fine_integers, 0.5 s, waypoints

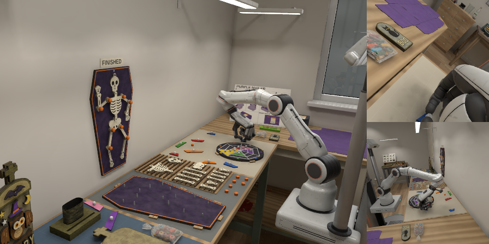R 566 -315 13, 0 0 -100, -98 -22 0, 0, tips 24 52 154, 26 82 156, 9 63 94, -14 59 84, -30 58 76. Base. Camera -105 1407 641, 52 -81 -28, -83 -56 5
56585,-31528,1289,24525,-19629,66,0,2444,5200,15366,2569,8167,15602,902,6274,9408,-1404,5893,8378,-3050,5817,7599,0,0,0

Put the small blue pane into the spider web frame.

55333,-28756,4789,27857,-14529,14,58,2535,5522,15345,2673,7854,15480,902,6272,9195,-1399,6005,8166,-3049,5817,7499,6,-49,0
